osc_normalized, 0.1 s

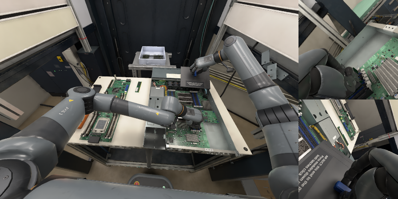R 727 -252 163, 43 5 -90, -1 100 5, 9, tips 16 33 123, 25 59 125, 6 59 124, -14 43 56. L 418 -216 33, 13 -30 -94, 5 95 -30, 0, tips 37 -65 100, 25 -44 62, 6 -40 64, -13 -38 59. Base. Camera 128 8 536, 67 6 -74, 8 -100 0

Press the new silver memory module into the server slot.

[0.000, 0.000, 0.000, 0.000, 0.000, 0.000, 1.00, 0.000, 0.000, 0.000, 0.000, 0.000, 0.000, 0.000, 0.000, 0.000, 0.000, 0.000, 0.000, 0.003, 0.007, -0.031, 0.000, 0.000, 0.000, 1.00, 0.000, 0.000, 0.000, 0.000, 0.000, 0.000, 0.000, 0.000, 0.000, 0.000, 0.000, 0.000, 0.000, 0.000, 0.000]
